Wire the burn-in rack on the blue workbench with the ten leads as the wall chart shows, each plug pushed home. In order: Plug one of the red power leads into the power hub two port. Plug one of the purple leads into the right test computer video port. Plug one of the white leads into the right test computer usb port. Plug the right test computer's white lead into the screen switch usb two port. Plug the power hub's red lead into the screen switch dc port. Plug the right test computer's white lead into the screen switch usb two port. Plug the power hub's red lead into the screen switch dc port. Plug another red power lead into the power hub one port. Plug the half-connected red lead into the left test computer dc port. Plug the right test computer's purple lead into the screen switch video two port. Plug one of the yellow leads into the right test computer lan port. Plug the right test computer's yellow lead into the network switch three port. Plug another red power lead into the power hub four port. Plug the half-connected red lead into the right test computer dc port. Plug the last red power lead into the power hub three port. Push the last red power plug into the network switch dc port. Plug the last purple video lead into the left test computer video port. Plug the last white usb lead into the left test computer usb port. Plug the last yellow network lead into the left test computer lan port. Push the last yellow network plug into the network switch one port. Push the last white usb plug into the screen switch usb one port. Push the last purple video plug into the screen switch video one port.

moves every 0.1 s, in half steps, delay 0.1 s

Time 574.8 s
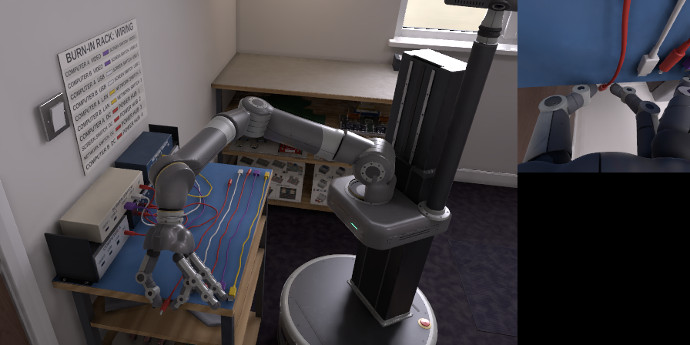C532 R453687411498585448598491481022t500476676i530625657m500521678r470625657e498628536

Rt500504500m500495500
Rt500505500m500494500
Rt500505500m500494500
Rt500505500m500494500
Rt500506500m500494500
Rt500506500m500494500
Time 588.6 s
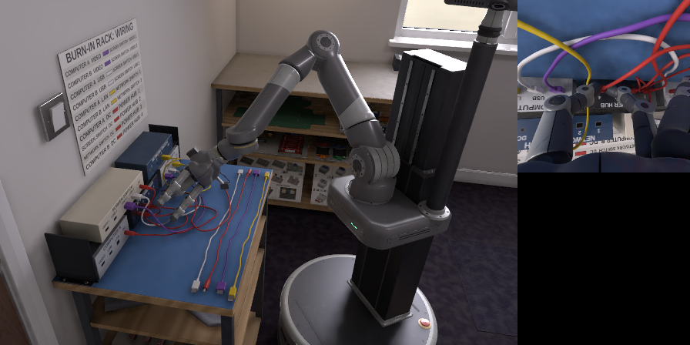C532 R437680511423563495502494400004t500484674i530625657m500512677r470627655e550589578

hold
R489502501501506503500
R479502499501510504500
R475502498499508502500
R480500502
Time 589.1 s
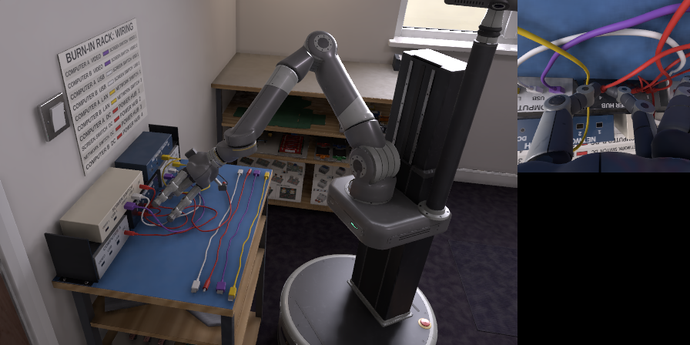C532 R434681511421562498497494400004t500484674i530625657m500512677r470627655e546590576

R482500503
R482500503
R484502503
R480502504
R475502504
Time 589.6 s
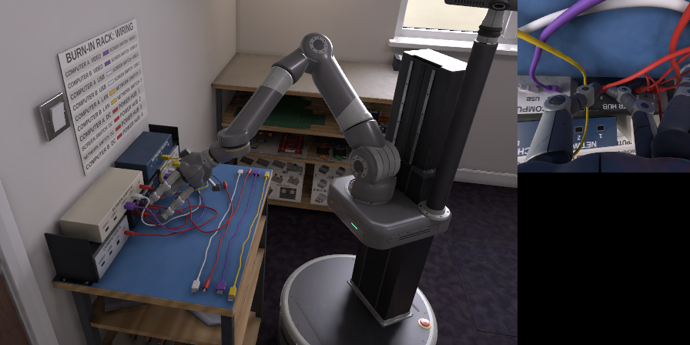C532 R430681512422562499497494400004t500485674i530625657m500512677r470627655e544591576

R473502504
R476504503
hold
hold
hold
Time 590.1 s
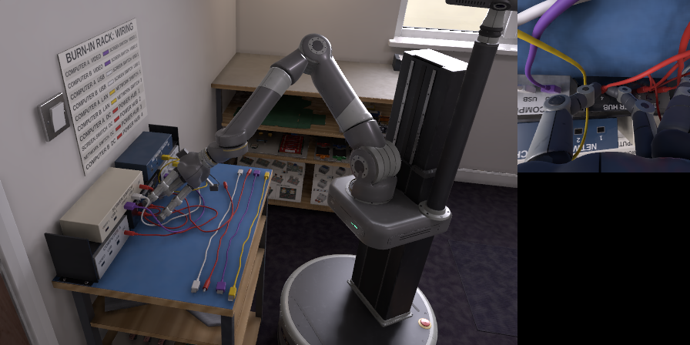C532 R429681512421562499497494400004t500485674i530625657m500512677r470628654e543591576

R487502502
R493500502
R500500500500502500500
R504500499
R504500499
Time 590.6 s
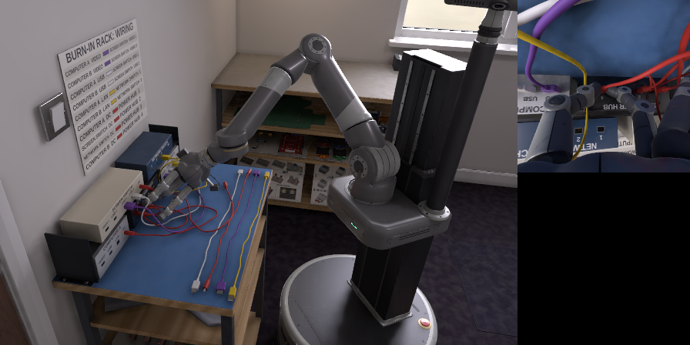C532 R430681512421561499497494400004t500485674i530625657m500512677r470628654e544591576

R504500499
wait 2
Rt500494502m500500499r500496504
Rt500493502m500509501
Rt500493502m500511501r500496504
Rt500495502i500499500m500510502r500496503
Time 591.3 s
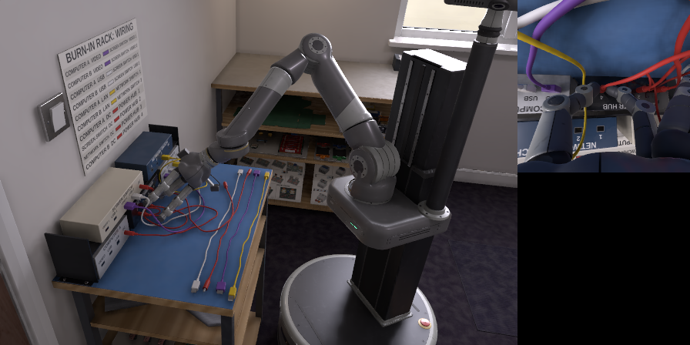C532 R430681512421562499497494400013t500480676i530625657m500516677r470626656e544591576

R504494499t500499501m500502501r500497503
R516480497t500501500m500498500
R531468496t500502499m500496499e532476498
R547460492t500502499i500501500r500499501
R556452491500502494500r500501499
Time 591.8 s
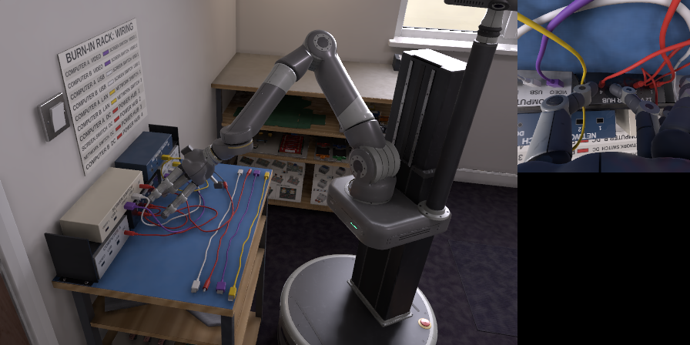C532 R435676511421562499496494400018t500478676i530624657m500519678r470623659e551585575

R561446489501504485500r500502498
R554448490501506477500e554462478
R539456492502508467500e518490496
R527462494502508461500r500503497e494498494
R524464491501508460500e489488477
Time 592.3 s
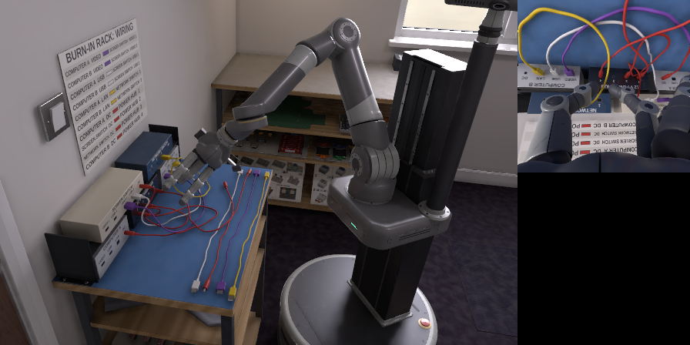C532 R449663509435576504490497401017t500479676i530625657m500519678r470622659e561578571

R524464491500508462500e485486470
R517472493499506470500
R512482496499504478500
R507490498500504487500
hold
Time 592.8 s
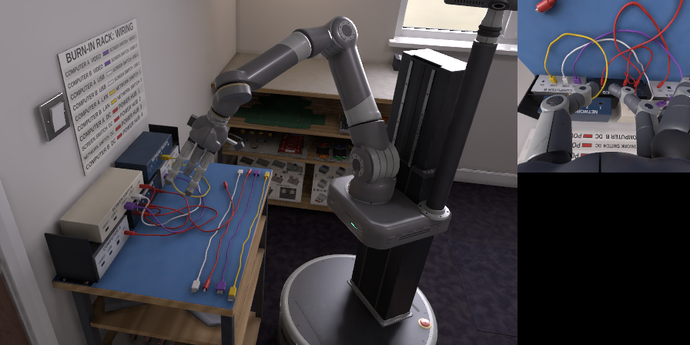C532 R455656508457590506484500401017t500479676i530625657m500519678r470622659e558576566

hold
hold
Rt500490504m500510504
Rt500467508m500533507
Rt500443504m500556503
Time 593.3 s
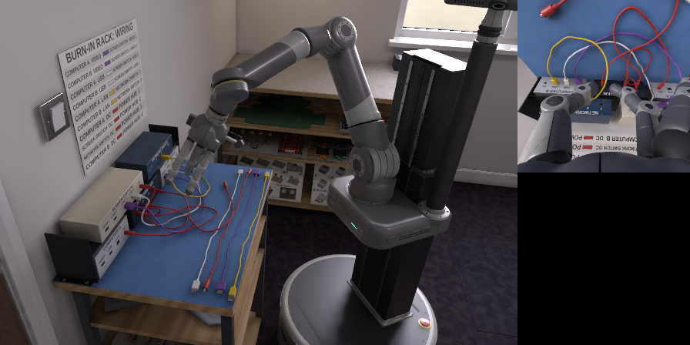C532 R455656508458591507484500401039t500469680i530625657m500531682r470622659e558575565

Rt500443498m500559496
Rt500455492m500541493
hold
hold
Rt500495498
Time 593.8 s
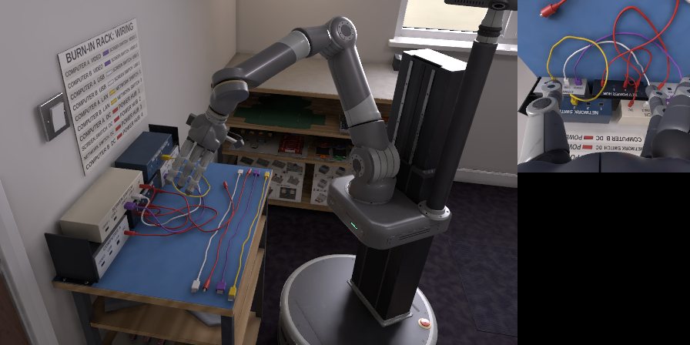C532 R455656508458591507484500401153t500409677i530625657m500590678r470622659e558575565

Rt500502499m500496500r500502498
R503502505499504497500t500511500m500488500
R505504510497510497500t500511500m500488500
R508504515497516495500t500510499m500489499r500503497
R511504518498520493500t500508499m500489499
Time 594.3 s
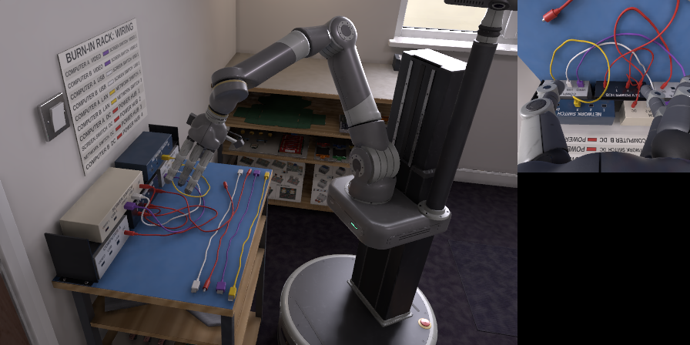C532 R456657510462592509475499403131t500421676i530625657m500575678r470621660e558575565

R513504519496524492500t500507500m500489500
R515502524494526492500t500506500m500488500
R516500528494528492500t500507499m500487500
R515500530494530492500t500508499m500488500
R516502528492530491500t500508499m500488500
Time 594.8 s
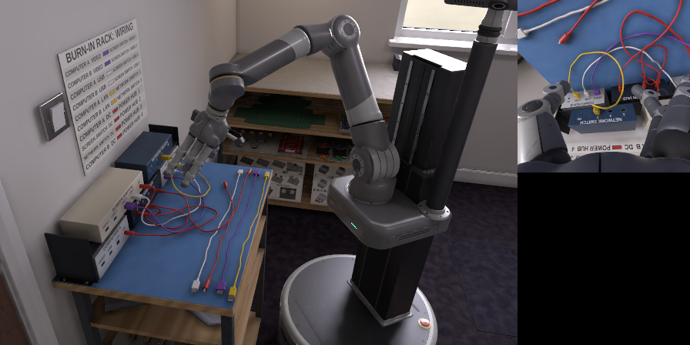C532 R461657518472595513450497414102t500431676i530625657m500556678r470621661e560573564

R515502530492530491500t500509500m500488498
R517502531492530491500t500509500m500488494e506504508
R518500529490530492500t500510500m500488488
R515500530490530492500t500510500m500487485
R517502531492530493500t500510500m500489489
